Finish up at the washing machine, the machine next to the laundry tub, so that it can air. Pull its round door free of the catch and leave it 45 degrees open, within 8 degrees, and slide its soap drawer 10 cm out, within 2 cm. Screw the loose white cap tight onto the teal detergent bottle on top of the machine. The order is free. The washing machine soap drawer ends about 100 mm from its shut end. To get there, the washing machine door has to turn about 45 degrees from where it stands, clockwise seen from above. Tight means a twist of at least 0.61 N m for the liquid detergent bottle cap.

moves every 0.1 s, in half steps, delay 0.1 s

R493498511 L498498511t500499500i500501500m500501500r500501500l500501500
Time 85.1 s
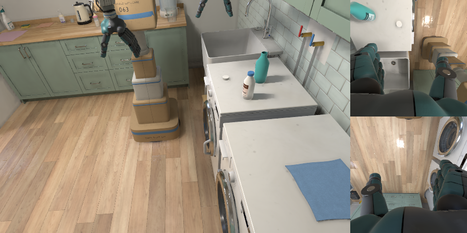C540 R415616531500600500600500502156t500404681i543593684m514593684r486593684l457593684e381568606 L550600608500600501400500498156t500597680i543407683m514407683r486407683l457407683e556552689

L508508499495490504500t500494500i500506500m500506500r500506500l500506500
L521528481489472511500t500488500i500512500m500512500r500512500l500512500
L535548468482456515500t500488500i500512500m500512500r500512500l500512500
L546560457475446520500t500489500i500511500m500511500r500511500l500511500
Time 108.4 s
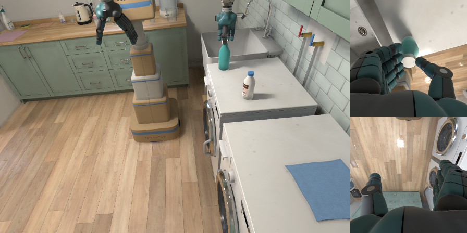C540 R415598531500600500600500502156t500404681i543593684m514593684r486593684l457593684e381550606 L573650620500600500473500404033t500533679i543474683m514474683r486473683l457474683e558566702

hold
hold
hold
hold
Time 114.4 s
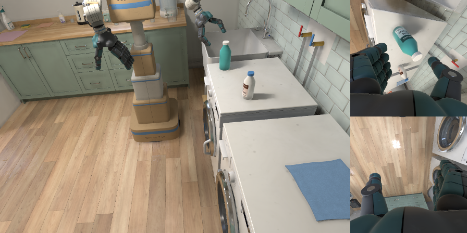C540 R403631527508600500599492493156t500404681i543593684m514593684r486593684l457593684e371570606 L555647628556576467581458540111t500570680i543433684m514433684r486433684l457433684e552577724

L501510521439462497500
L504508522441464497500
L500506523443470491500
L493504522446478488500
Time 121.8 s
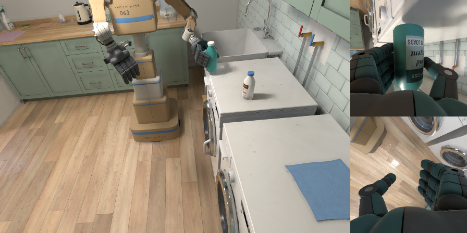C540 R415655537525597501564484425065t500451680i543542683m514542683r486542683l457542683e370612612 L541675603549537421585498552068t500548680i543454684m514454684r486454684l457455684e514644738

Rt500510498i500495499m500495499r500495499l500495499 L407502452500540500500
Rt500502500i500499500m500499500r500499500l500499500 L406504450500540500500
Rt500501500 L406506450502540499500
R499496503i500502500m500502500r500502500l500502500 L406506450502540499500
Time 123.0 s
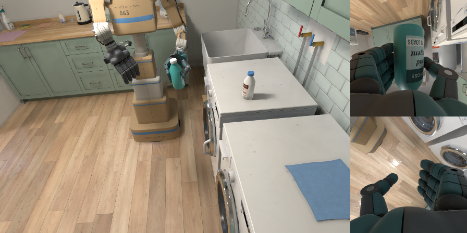C540 R415655537525597501564484425060t500456680i543541683m514541683r486541683l457541683e371612612 L481683569478540411596490472068t500548680i543454684m514454684r486454684l457455684e493662709

L407510447505538496500
L406512448507538495500
L406512450506538493500
L408512449506538493500
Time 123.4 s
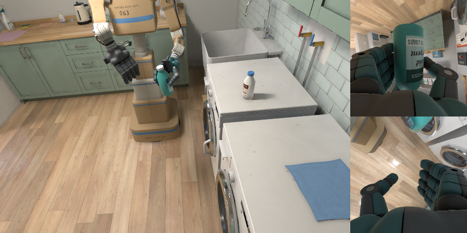C540 R415655537525597501564484425060t500456680i543541683m514541683r486541683l457541683e371612612 L464686559460544420586488451068t500548680i543454684m514454684r486454684l457455684e489664695

L408514449507536495500
L408514449507536495500
L406514450508536493500
L411514452508534493500
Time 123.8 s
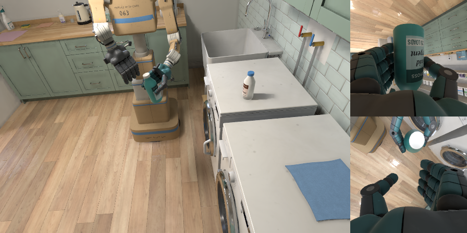C540 R415655537525597501564484425060t500456680i543541683m514541683r486541683l457541683e371612612 L441692546441550437567487427068t500548680i543454684m514454684r486454684l457455684e481660668

L428510463507528495500
L450504476505520496500
L470498490503510497500
L486496497
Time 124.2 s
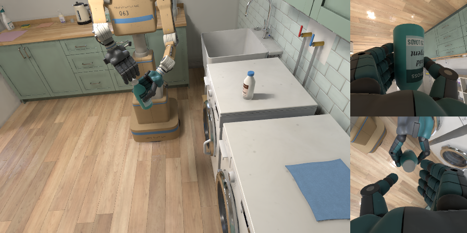C540 R415655537525597501564484425060t500456680i543541683m514541683r486541683l457541683e371612612 L429695539433555450552488416068t500548680i543454684m514454684r486454684l457455684e477655656

hold
hold
hold
L497494503
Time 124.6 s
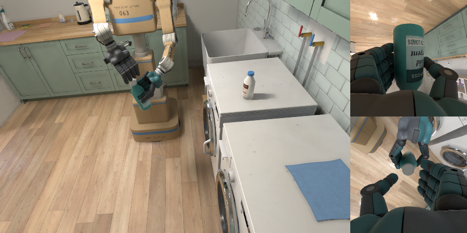C540 R415655537525597501564484425060t500456680i543541683m514541683r486541683l457541683e371612612 L427696538432555452551488415068t500548680i543454684m514454684r486454684l457455684e476655654

hold
R500506506
R505522509
R511536511
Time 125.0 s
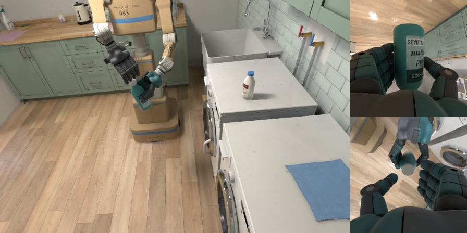C540 R416656537525597501564484425060t500456680i543541683m514541683r486541683l457541683e371613613 L427696538432556452551488415068t500548680i543454684m514454684r486454684l457455684e476655654

R512540508
R509536507
R507528506
R503518507
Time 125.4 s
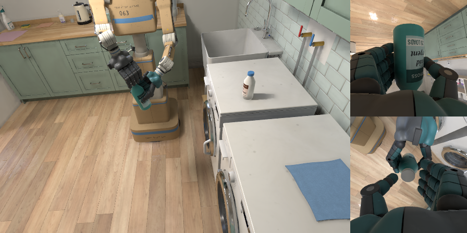C540 R419665538524597501564485425060t500456680i543541683m514541683r486541683l457541683e373615615 L427696538432556452551488415068t500548680i543454684m514454684r486454684l457455684e476655654

R500508506
R498500505
hold
hold
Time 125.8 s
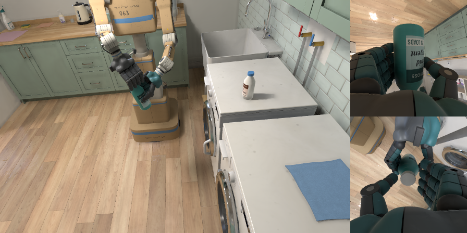C540 R419668538524597501564485425060t500456680i543541683m514541683r486541683l457541683e373616615 L427696538432556452551488415068t500548680i543454684m514454684r486454684l457455684e476655654

R496498506t500502500i500497500m500497500r500497500l500497500
Rt500508500i500492500m500492500r500492500l500492500
R498498505t500512500i500488500m500488500r500488500l500488500
Rt500512500i500488500m500488500r500488500l500488500
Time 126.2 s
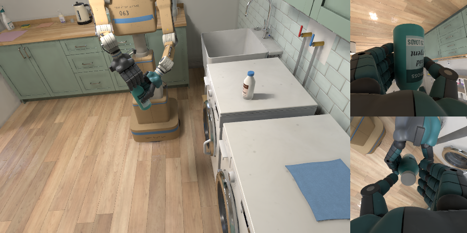C540 R419668538525597501564484425053t500458680i543537683m514537683r486537683l457537683e373616615 L427696538432556452551488415068t500548680i543454684m514454684r486454684l457455684e476655654

Rt500512500i500488500m500488500r500488500l500488500 L499494503
Rt500508500i500495500m500495500r500495500l500495500
Rt500498500i500495500m500495500r500501500l500495500
Rt500505498i500497499m500497499r500497499l500497499
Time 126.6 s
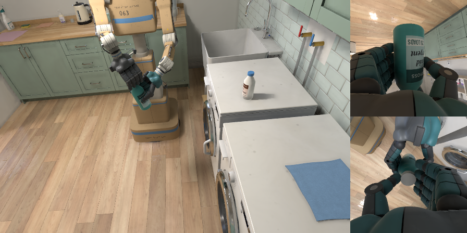C540 R419668538525597501564484425036t500465681i543527684m514527684r486527684l457527684e373616615 L427696538432556452551488415068t500548680i543454684m514454684r486454684l457455684e476655654

Rt500516495i500493498m500493498r500493498l500493498
Rt500527491i500489497m500489497r500489497l500489497
Rt500529489i500488496m500488496r500488496l500488496
R496496506500502500500t500528490
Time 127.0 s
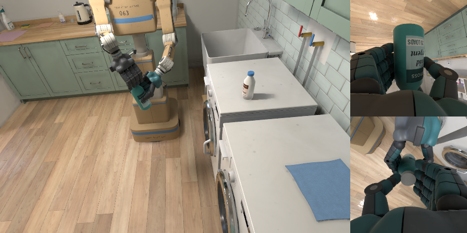C540 R419668538525597501564484425034t500466680i543527684m514527684r486527684l457526684e373616615 L427696538432555451551488415068t500548680i543454684m514454684r486454684l457455684e476655654

R498496505504520500500m500488496r500488496 L499494503499502498500
R498496507511538500500
R498494505513546500500
R496496506513546501500
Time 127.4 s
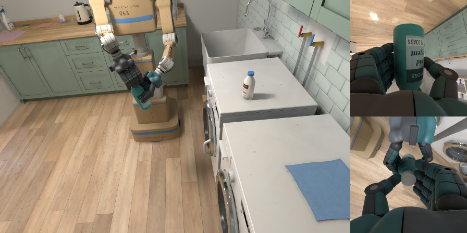C540 R419668538525597500548488413033t500467680i543526684m514526683r486526684l457526683e373616615 L427696538432556452550488414068t500548680i543454684m514454684r486454684l457454684e476654653

R496496506513546501500
R498496505511544500500
R498496505507528502500
R496494506504510500500
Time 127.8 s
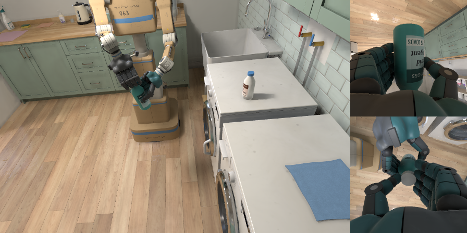C540 R419668538525597500520495402033t500467680i543526683m514526683r486526683l457526683e373617616 L427696538432556453550488414068t500548680i543454684m514454684r486454684l457455684e476654653

R496494506 L499494503497496499500
hold
hold
R498494505504516500500
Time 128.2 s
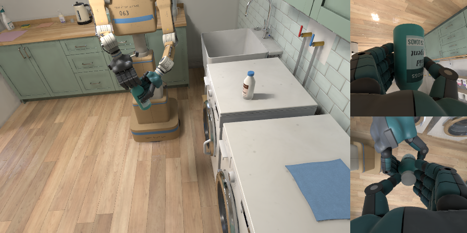C540 R419668538525597500517496402033t500467680i543526683m514526683r486526683l457526683e373617615 L427696538432556453549488414068t500548680i543454684m514454684r486454684l457455684e476654653

R498496505509528501500
R498496505507522502500
hold
hold
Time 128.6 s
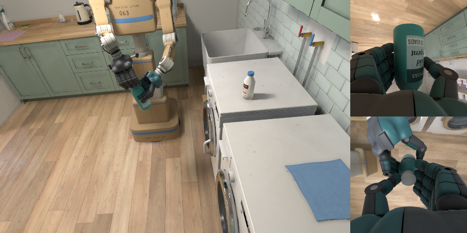C540 R419668538525597500506499400033t500467680i543526683m514526683r486526683l457526683e373616615 L427696538432556454549489414068t500548680i543455684m514454684r486455684l457455684e476654652

hold
hold
R496494506
R495492508
R493490511
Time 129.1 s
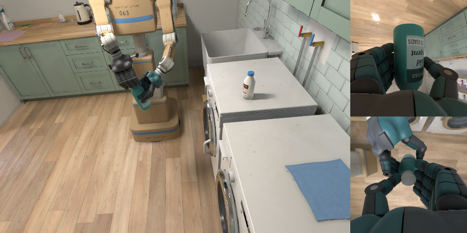C540 R419668538525597500506498400033t500467680i543526683m514526683r486526683l457526683e373617615 L427695538431556454549489414068t500548680i543455684m514454684r486455684l457455684e476654652

hold
hold
hold
R496494508502502499500t500520493i500491497m500491497r500491497l500491497
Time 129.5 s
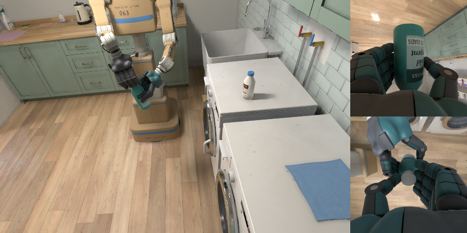C540 R419668538525597500506498400033t500468680i543526683m514526683r486526683l457526683e373618616 L427695538431556453549488414068t500548680i543455684m514454684r486455684l457455684e476654653

R496494508502498499500t500507498i500497499m500497499r500497499l500497499
R496494506503496501500t500499500i500501500m500501500r500501500l500501500
R496494506503496501500t500499500i500501500m500501500r500501500l500501500
R496494508500496500500t500498500i500502500m500502500r500502500l500502500
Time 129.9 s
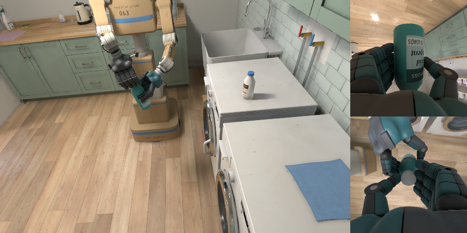C540 R419668538525597500510498401037t500466680i543528684m514528684r486528684l457528684e373617616 L427695538432556453550487414068t500548680i543455684m514454684r486455684l457455684e476654653

R494488507500496500500t500498500i500502500m500502500r500502500l500502500
R488464507500496500500t500494500i500506500m500507500r500507500l500506500
R479440506t500489501i500512500m500514500r500514500l500512500
R452438508t500491501m500514500
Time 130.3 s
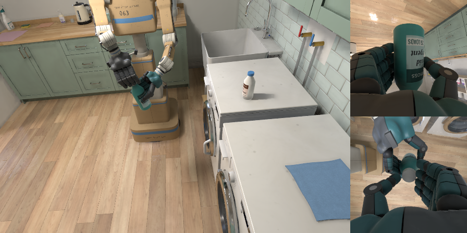C540 R417663539525597500512497401043t500463680i543532684m514532684r486532684l457532684e372617615 L427696538433556452551487415068t500548680i543455684m514454684r486455684l457455684e476655654

R423452510m500508500r500507500 L501492504500498500500
R400478512t500497500m500502500 L524486512499488503500
R397498515 L553480521495478504500
R412506516 L579478528491468505500
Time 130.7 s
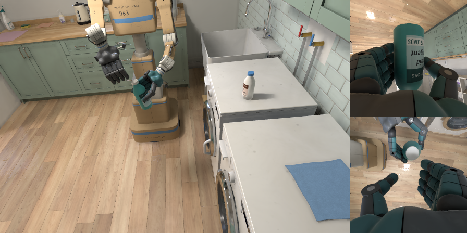C540 R398656540525597500512497401060t500456681i543541684m514541684r486541684l457541684e359622616 L433694540436554445558487420068t500548680i543455684m514454684r486455684l457455684e478658660

R436504511 L594472529490460508500
R466502506 L599472529490458508500
R489500504 L600474527490456508500
L600476527492456507500
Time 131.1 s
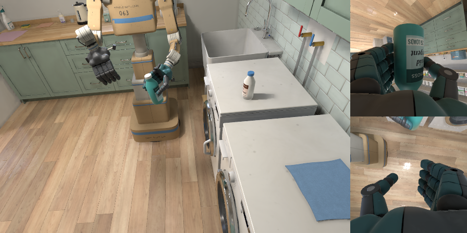C540 R389656542525597501513497401060t500456681i543541684m514541684r486541684l457541684e353624616 L455689545454546425581487442068t500548680i543455684m514454684r486455684l457455684e485663679

L600474527491456505500
L599474525493456505500
L599476525493456505500
L600476522493456505500
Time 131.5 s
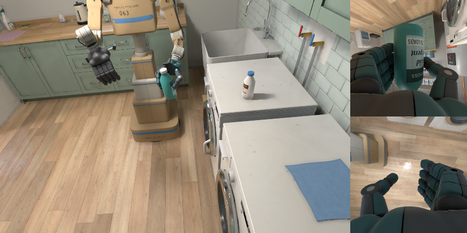C540 R389656542525597501513498401060t500456681i543541684m514541684r486541684l457541684e353624616 L475685550475542413594489468068t500548680i543455684m514454684r486455684l457455684e490663690

L600476522495456504500
L600476522494458502500
L602476521494458502500
L601478520496458501500
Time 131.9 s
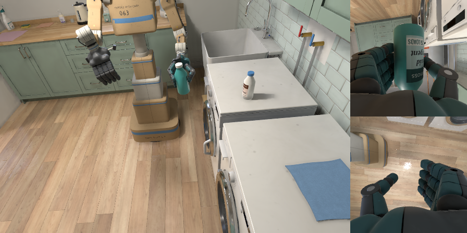C540 R389657542525597501513498401060t500456681i543541684m514541684r486541684l457541684e354624616 L497681555501538408600493498068t500548680i543455684m514454684r486455684l457455684e495662699

L601478520496458501500
L601478518496456501500
L603478517496456501500
L604480516498458501500
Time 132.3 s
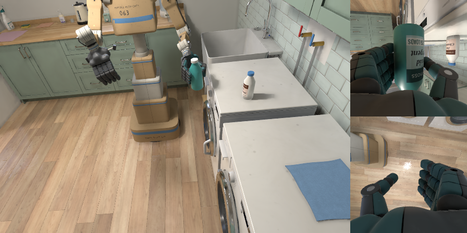C540 R389657542525597501513498401060t500456681i543541684m514541684r486541684l457541684e353624616 L523677559530537412595497531068t500548680i543455684m514454684r486455684l457455684e504659700

L604480516497460499500
R497496503 L604480514497460499500
L604482514500460500500
L606482514500462500500
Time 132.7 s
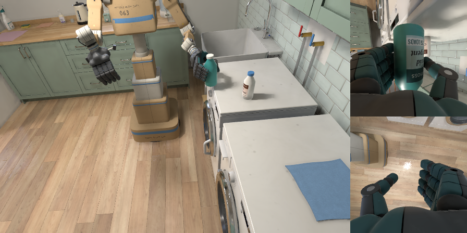C540 R389656542525597501513497401060t500456681i543541684m514541684r486541684l457541684e353624616 L543675561550537422584499553068t500548680i543455684m514454684r486455684l457455684e510656698

L606484516499462498500
L606482514499462498500
L606484514500464500500
L607484511500464500500
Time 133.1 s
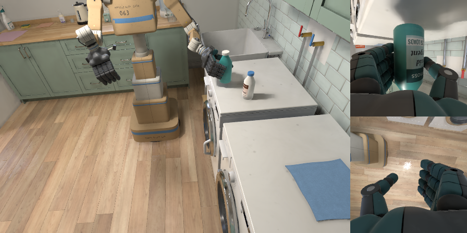C540 R389656542525597501513497401060t500456681i543541684m514541684r486541684l457541684e353624616 L566672564569537437567500574068t500548680i543455684m514454684r486455684l457455684e518651690

L607486511500466500500
L607488511501468497500
L607492513501468497500
L605492512500470500500
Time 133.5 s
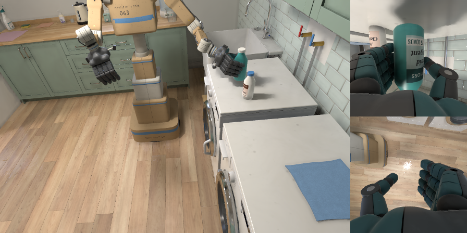C540 R389656542525597501513497401060t500456681i543541684m514541684r486541684l457541684e353624616 L590672566582537456548500588068t500548680i543455684m514454684r486455684l457455684e525644680

L605494512500474500500
L604496510502476499500
L600500509502480499500
L571520507500486500500
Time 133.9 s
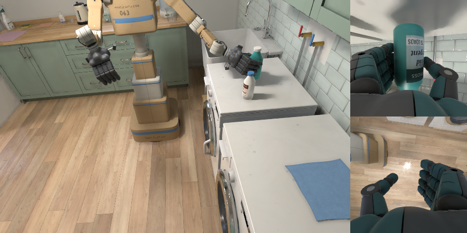C540 R389656542525597500513497401060t500456681i543541684m514541684r486541684l457541684e353624616 L617673567589538473529500596068t500548680i543455684m514454684r486455684l457455684e528634662

L535542508500492500500
L507542508
L496526508
L496508506
